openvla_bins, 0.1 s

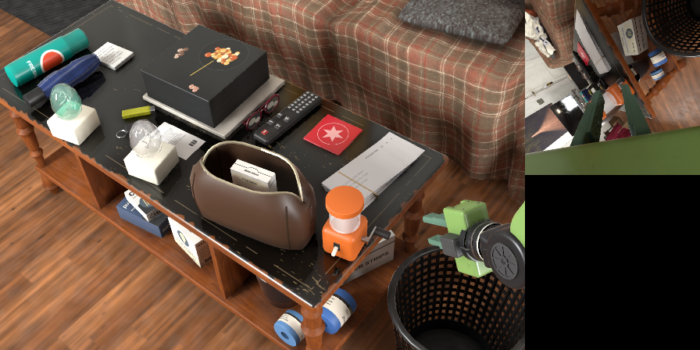R 294 93 1180, -35 -6 93, 28 95 17, 30. Camera 1074, -9 -68 -73

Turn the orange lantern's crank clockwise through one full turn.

126 130 134 149 123 99 73
